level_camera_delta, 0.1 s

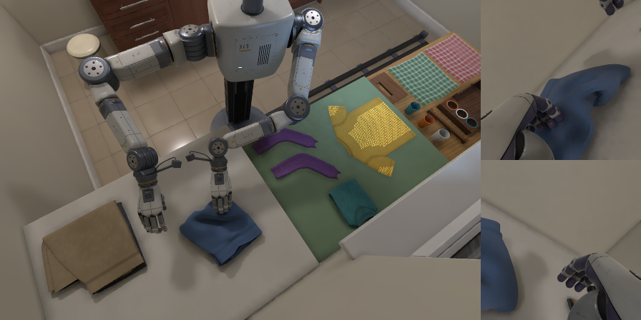R -247 811 104, 7 93 -37, 17 -37 -91, 68, tips 15 5 125, 21 89 126, 4 88 125, -13 89 122, -28 91 109. L -63 885 180, 3 94 -35, -9 35 93, 69, tips 15 -4 124, 21 -88 125, 4 -88 125, -12 -90 121, -27 -91 109. Base. Camera 914, 3 93 37, 100 -3 0

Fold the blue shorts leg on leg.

R500501499500500500499t500500500i500500500m500500500r500500500l500500500 L502502490499500500499t500499500i500499500m500500500r500500500l500500500 B500500500
